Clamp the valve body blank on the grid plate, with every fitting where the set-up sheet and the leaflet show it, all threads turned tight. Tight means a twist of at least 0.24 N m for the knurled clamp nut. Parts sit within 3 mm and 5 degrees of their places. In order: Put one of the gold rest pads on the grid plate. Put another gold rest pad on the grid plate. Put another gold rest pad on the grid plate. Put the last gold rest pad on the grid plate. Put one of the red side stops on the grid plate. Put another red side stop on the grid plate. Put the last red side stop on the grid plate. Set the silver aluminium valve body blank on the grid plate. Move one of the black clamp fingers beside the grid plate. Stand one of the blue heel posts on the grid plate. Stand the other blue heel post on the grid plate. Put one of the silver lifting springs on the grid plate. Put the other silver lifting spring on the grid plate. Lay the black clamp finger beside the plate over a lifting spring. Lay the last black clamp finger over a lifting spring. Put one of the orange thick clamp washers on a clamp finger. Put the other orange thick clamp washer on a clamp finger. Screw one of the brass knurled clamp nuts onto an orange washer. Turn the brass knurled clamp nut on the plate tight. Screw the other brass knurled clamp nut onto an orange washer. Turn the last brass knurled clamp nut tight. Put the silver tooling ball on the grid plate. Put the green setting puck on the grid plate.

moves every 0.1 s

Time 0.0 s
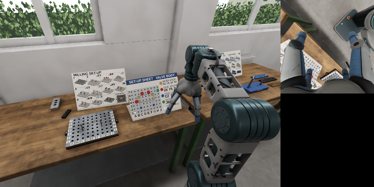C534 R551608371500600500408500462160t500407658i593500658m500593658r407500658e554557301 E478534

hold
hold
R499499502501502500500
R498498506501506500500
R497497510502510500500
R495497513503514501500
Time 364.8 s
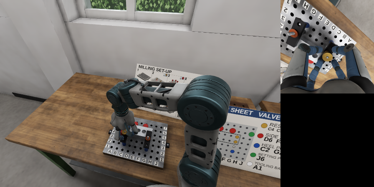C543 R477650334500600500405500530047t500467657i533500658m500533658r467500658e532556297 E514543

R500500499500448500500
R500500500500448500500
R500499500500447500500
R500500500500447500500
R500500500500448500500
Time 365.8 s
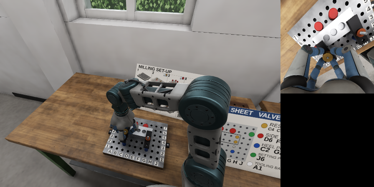C543 R477650334500600500494500400031t500475657i525500658m500525658r475500658e533557298 E514543

R501500499500487500500t500505498i491500496m500490496r509500496
Rt500509496i484500493m500484493r515500493
Rt500514494i480500491m500479490r520500491
Rm500481491
Rt500510496
hold
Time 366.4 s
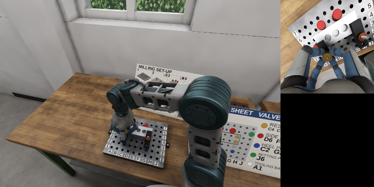C543 R477650334500600500501500400026t500478656i522500656m500522657r478500656e534557298 E514543

hold
hold
R501499501500517500500
R501499501500534500500
R501499501500546500500
R501499501500552500500
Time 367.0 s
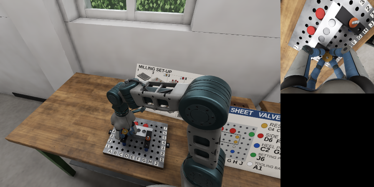C543 R477650334500600500451500413026t500478656i522500656m500522657r478500656e533557298 E514543

R501499501500555500500
R500499500500556500500
R500499501500556500500e501501501
R500499501500556500500
R501499501500556500500
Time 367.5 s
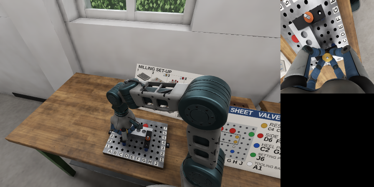C543 R477650334500600500400500497025t500478656i523500656m500522657r478500656e533557298 E514543

R501499501500556500500
R501499501500555500500
R500499501500555500500
R500499501500555500500
R501499501500556501500
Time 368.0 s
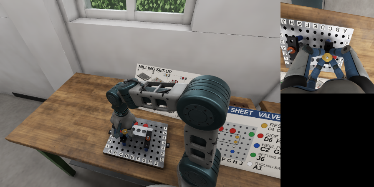C543 R477650334500600500445500584025t500478656i522500656m500522657r478500656e532556297 E514543

R501499501500556501500
R500499501500555500500
R500499500500555500500
R500499500500556500500
R500499501500556500500
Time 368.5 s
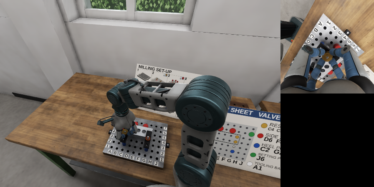C543 R477650334500600500543500590025t500478656i522500656m500521656r479500656e531555296 E514543

R500499501500555500500
R500499500501555500500
R500499500501554500500e500499499
R500499500500544500500
R500499501500531500500
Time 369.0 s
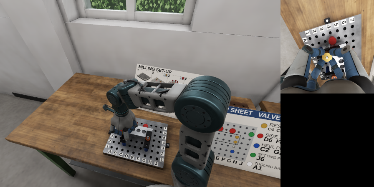C543 R477650334500600500597500522024t500477656i522500656m500521656r478500656e530555295 E514543

R500500501500518500500
hold
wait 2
Rt500505498i491500496m500492496r509500496
Rt500499500i499500500m500499500r499500500
R500499500t500498500i502500500m500502500r498500500
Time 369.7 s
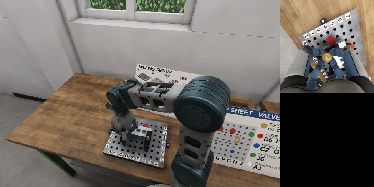C543 R477650334500600500599500513026t500477656i522500656m500521656r477500656e530555295 E514543

Rt500496500i504500500m500504500r497500500
Rt500494500i507500500m500508500r495500500
R500500500t500494500i507500500m500508500r494500500
Rt500496501i505500501m500506501r495500501
Ri503500501
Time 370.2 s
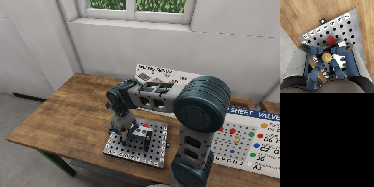C543 R477650334500600500599500512042t500469657i529500657m500530657r470500657e530555295 E514543

Ri502500501
hold
R500496500r499500500
R500488500
R501484500
R502485501500499500500
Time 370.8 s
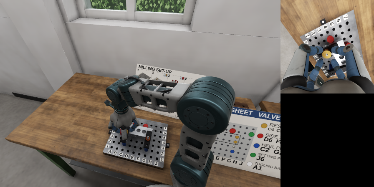C543 R477645334500600500599500512044t500469657i531500657m500531658r469500657e531555294 E514543

R506487504500497499500
R512487509500494499500
R520487514501490498500
R528486519501486498500
R536485522500483497500
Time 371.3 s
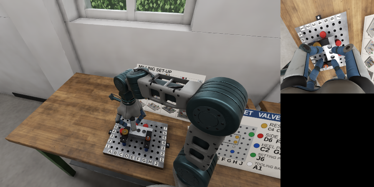C543 R488638341502600501595497530044t500469657i531500657m500531658r468500657e537554293 E514543

R542485525500482497500
R546486526500482497500
R548487525500483497500
R550489523499484497500
R551491522499485498500
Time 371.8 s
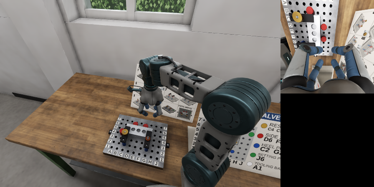C543 R513631354506600501581494558044t500469657i531500657m500531658r468500657e546554293 E514543

R552493520499486498500
R553495518500488499500
R554497516499489499500
R554498515499490499500
R554500514499491500500
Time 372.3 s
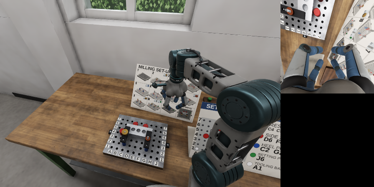C543 R542629364507600501567495574044t500469657i531500657m500531658r468500657e555554294 E514543

R555501512499491500500
R556502510499490500500
R555504509499490500500
R555506508500490501500
R556507507500490501500
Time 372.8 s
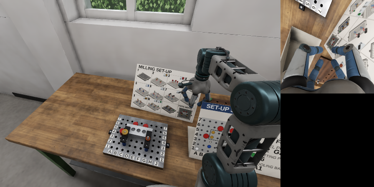C543 R572631369505600500552497585044t500469657i531500657m500531658r468500657e565556297 E514543

R556508505500489500500
R555509504500489500500
R555510503500488501500
R555511502500487501500
R555512501500486500500e528511508
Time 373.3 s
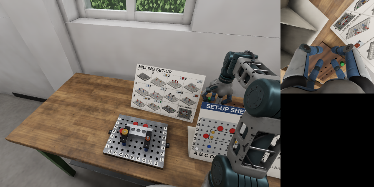C543 R601636371503600500531499595044t500469657i531500657m500531658r468500657e578559302 E514543

R555513499500485500500
R555514497500484500500
R554514496501483500500
R552515495501482500500
R552515492500481500500
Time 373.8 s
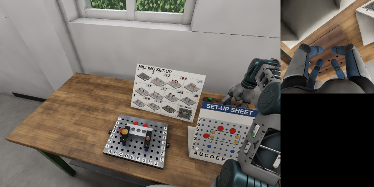C543 R631644369502600501500499600044t500469657i531500657m500531658r468500657e594566305 E514543

R550515490500481500500
R547515489500481500500
R543515487500481500500
R540514486500481500500
R536514486500483500500
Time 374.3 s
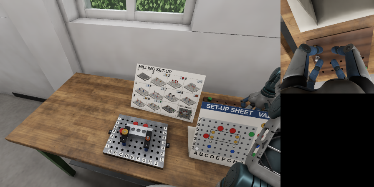C543 R652651363500600500468500595044t500469657i531500657m500531658r468500657e608574306 E514543

R530513487500485500500
R524514489500488499500
R518514492500490499500
R511514495500494500500
R505512497500498500500
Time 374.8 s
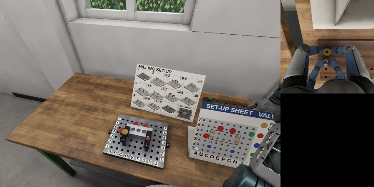C543 R664659357500600500448500586044t500469657i531500657m500531658r468500657e616580305 E514543

R501508499
R499504500
hold
hold
hold
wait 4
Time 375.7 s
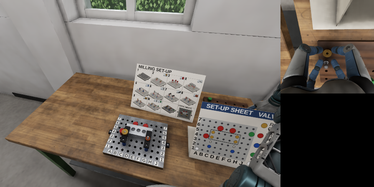C543 R664661357500600500449500586044t500469657i531500657m500531658r468500657e616581305 E514543

R499505500
R499509501
R500511501
R500510500t500505500i495500500m500495500r505500500
R500508500
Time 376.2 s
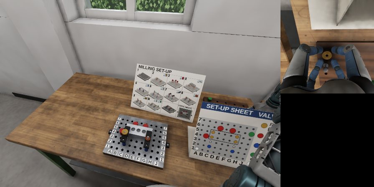C543 R664665357500600500449500586042t500470658i530500657m500530658r469500657e617582306 E514543

R500505500t500505500i495500500m500495500r505500500
Rt500505500i495500500m500495500r505500500
R500501500t500505500i495500500m500495500r505500500
Rt500500499i495500500m500495500r505500500
Rt500502499i498500499m500498499r501500499
Rt500506497i492500496m500492496r508500496
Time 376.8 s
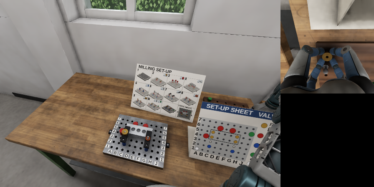C543 R664666357500600500449500586030t500475657i524500658m500524658r476500658e617582306 E514543

Rt500511496i485500493m500485493r514500493
Rt500513495i481500491m500482491r518500492
Ri482500491m500482491r517500492
hold
hold
R500493500
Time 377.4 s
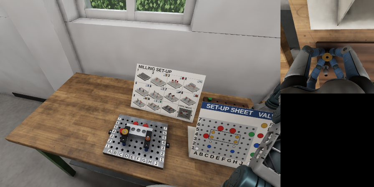C543 R664666357500600500449500586026t500477657i523500657m500523657r477500657e617582306 E514543

R499485501500499500500
R495481503500496500500
R490481506501493499500
R483480509501489499500
R478477511501486500500
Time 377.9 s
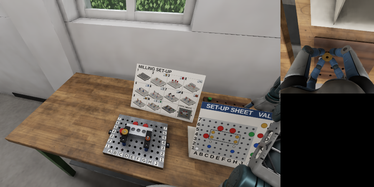C543 R659656360501600501438499578026t500477657i523500657m500523657r477500657e613578305 E514543

R472476513501483500500
R468476514502482499500e484487495
R465476513502481499500
R464477511501481499500
R460478511501481500500
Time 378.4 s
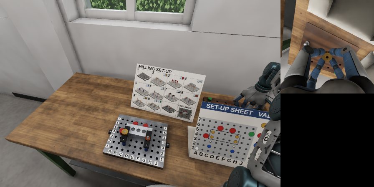C543 R641643367502600505415499553026t500477657i523500657m500523657r477500657e604571303 E514543

R457479511501481500500
R455481508501481500500
R451482507500481500500
R449484505500481500500
R448485504500481499500
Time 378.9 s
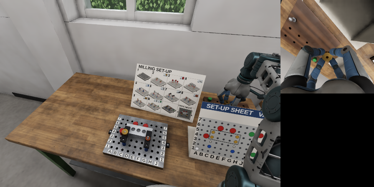C543 R615634371501600506402499520026t500477657i523500657m500523657r477500657e592564300 E514543

R447487503500481499500
R445489502500481500500
R446491501500482500500
R447492499500482499500
R447494499500481499500
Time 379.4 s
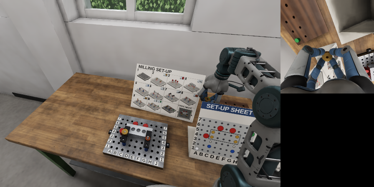C543 R586629372501600507401502485026t500477657i523500657m500523657r477500657e580559296 E514543

R448495498500481499500
R450496497500481499500
R450497496499481499500
R450498495499481499500
R450500493499481498500
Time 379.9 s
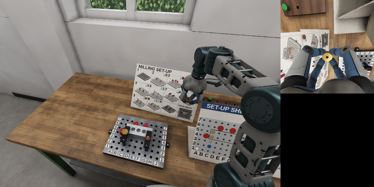C543 R559627370501600507413504451026t500477657i523500657m500523657r477500657e571557294 E514543

R451501490500481498500
R450502487499481499500
R450502483499482499500
R451503478499483499500
R453505472498484499500
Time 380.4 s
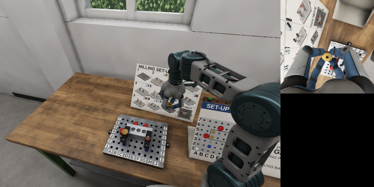C543 R533629360502600506434506425026t500477657i523500657m500523657r477500657e563556292 E514543

R456506467498486500500
R460507463498489500500
R464508459497491500500
R469509458497493501500
R473511459497494501500
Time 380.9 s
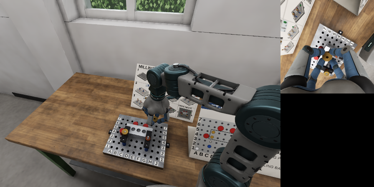C543 R513634339501600503449503414026t500477657i523500657m500523657r477500657e561554287 E514543

R479513463497496501500
R484514469498498501500
R490515479498499501500
R494516487
R497515494
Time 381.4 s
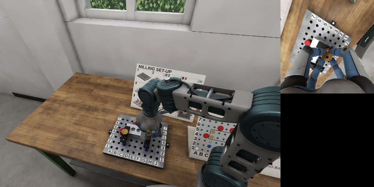C543 R506642327500600500452500412026t500477657i523500657m500523657r477500657e561554285 E514543

R499511498
R501506500
hold
hold
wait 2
R500501501
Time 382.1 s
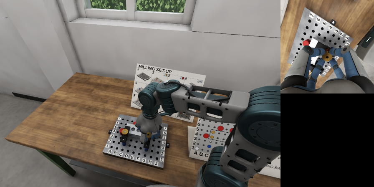C543 R506644327500600500452500412026t500477657i523500657m500523657r477500657e560554286 E514543

R500503501
R500504500
R500504500
R500504500
R501504500
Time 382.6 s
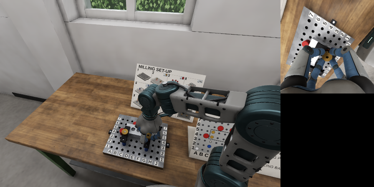C543 R506646327500600500452500412026t500477657i523500657m500523657r477500657e559554286 E514543

R500503500
R500503500
R500504500
R500503500
R500501500
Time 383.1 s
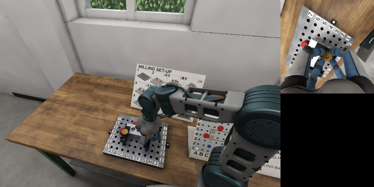C543 R506648327500600500452500412026t500477657i523500657m500523657r477500657e559554287 E514543

hold
hold
R500501501500517500500i481499490m500481490r518499491
R500501501500534500500
R500501501500544500500
R500501501500549500500
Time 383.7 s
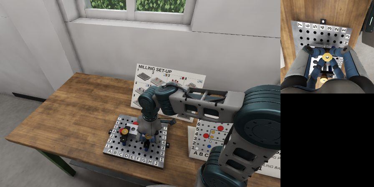C543 R506648327500600500416500446026t500477657i523500657m500523657r477500657e559554287 E514543

R500501501500551500500
R500501501500551500500
R500501501500551500500e501502501
R500501501500551500500
R500501501500552501500
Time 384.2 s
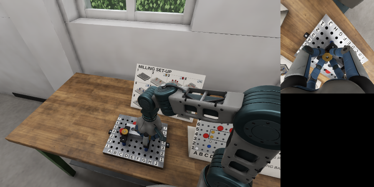C543 R506648327500600500407500536026t500477657i523500657m500522657r477500657e558555287 E514543

R500501501500552501500
R500501501500551500500
R500501501500551500500
R500501501500551500500
R500501501500551501500
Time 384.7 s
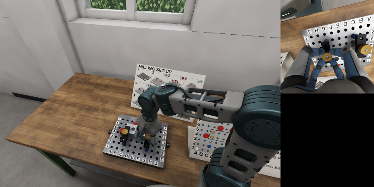C543 R506648327501600500475500597026t500477657i523500657m500522657r477500657e559555287 E514543

R500501501500551501500
R500501501501551500500
R500501501500552500500
R500501501500552500500
R500501501500551500500
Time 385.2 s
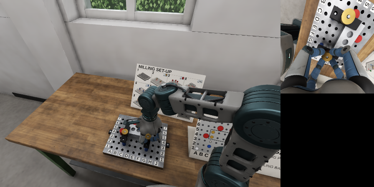C543 R506648327500600500556500583026t500477657i522500657m500522657r477500657e558554287 E514543

R500501501501551500500e502503499
R500501501501551500500
R500501501501551501500
R500501501500551500500
R500501501500550500500t500509496i486499494m500486494r514499494
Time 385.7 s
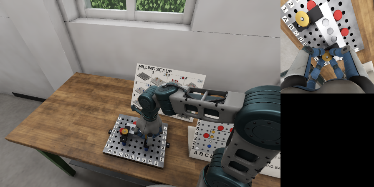C543 R506648327500600500600500494026t500477657i522500657m500522657r477500657e559555287 E514543

R500501501500542500500t500503499i495500498m500495498r505500498
R500501501500531500500t500499500i501500500m500501500r499500500
R500501501500517500500t500497500i503500500m500503500r497500500
Rt500495500i505500500m500505500r495500500
Rt500491500i509500500m500509500r491500500
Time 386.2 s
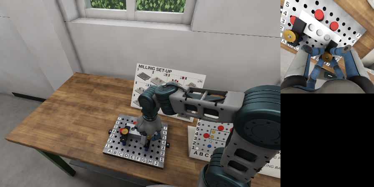C543 R506648327500600500590500457035t500473657i526500657m500527657r472500657e559555287 E514543

Rr493500500
Rt500496500m500504500r496500500
R500500500500497500500
R500500500500483500500
R500500500500467500500
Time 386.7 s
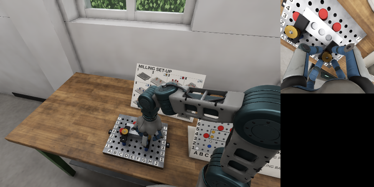C543 R506648327500600500596500473047t500467657i533500657m500533657r467500657e559555287 E514543

R500500500500456500500
R500500500500450500500
R500500500500447500500
R500500500500446500500
R500500500500446500500
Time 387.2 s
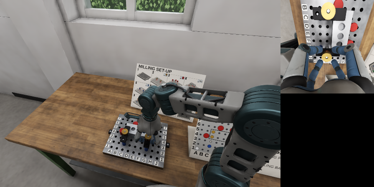C543 R506648327500600500578500563047t500467657i533500657m500533657r467500657e559555287 E514543

R500500500500446500500
R500500500500446500500
R500500499500446500500
R500500499500446500500
R500500500500446500500
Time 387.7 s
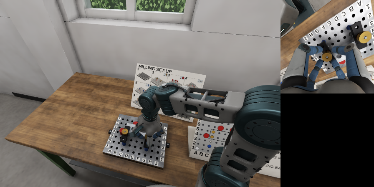C543 R506648327500600500489500599047t500467657i533500657m500533657r467500657e559554287 E514543

R500500501500446500500
R500500500500446499500
R500500500500446499500
R500500500500446500500
R500500500500446500500
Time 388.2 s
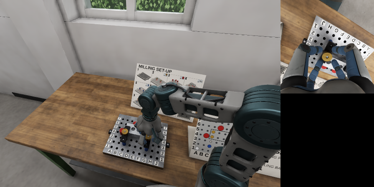C543 R506648327500600500410500543047t500467657i533500657m500533657r467500657e559554287 E514543

R500500500500447500500
R500500500500447500500
R500500500501446500500
R500500500501446500500
R500499500500446500500
